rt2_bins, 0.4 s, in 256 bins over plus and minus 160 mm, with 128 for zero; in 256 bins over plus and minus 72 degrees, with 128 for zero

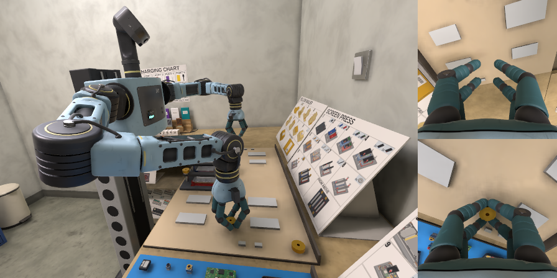R 437 -283 35, 0 1 -100, 87 49 1, 0, tips 19 -6 130, 19 8 130, -19 9 131, -19 -9 130. L 430 237 129, -1 1 -100, -97 25 1, 21, tips 19 19 131, 19 -19 131, -19 -19 131, -19 19 131. Base. Camera 494 -720 410, -21 93 -29, 98 19 -9

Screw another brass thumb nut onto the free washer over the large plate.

0 104 168 146 128 128 144 255 128 128 128 128 128 128 128 128 128 128 128 128 128 128 128 128 128 128 207 128 128 128 128 128 128 128 128 128 128 128 128 128 128 128
